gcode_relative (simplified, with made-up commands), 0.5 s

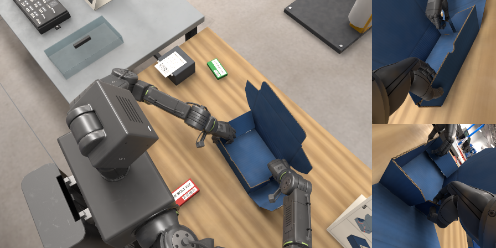R 506 -119 846, 18 -3 -98, 13 99 0, 0, tips 14 30 90, 17 41 90, 5 38 51, -9 36 47, -18 35 42. L 415 84 855, -3 1 -100, -87 49 3, 26, tips 14 -20 103, 17 -59 105, 3 -59 104, -11 -70 102, -21 -64 91. Base. Camera 84 -303 2034, 19 40 -90, 86 -51 -4

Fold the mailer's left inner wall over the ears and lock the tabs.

T1 G91 G1 X0.1 Y0.3 Z0.2
T2 G91 G1 X0.0 Y-0.3 Z-0.6 A0.1 B0.3 C-0.4 S4.8
T2 M100 (thumb) -0.3 4.3 1.5
T2 M100 (index) 0.0 -0.6 0.1
T2 M100 (middle) 0.0 2.7 0.0
T2 M100 (ring) 0.5 1.6 0.0
T2 M100 (little) -0.4 3.4 -0.1
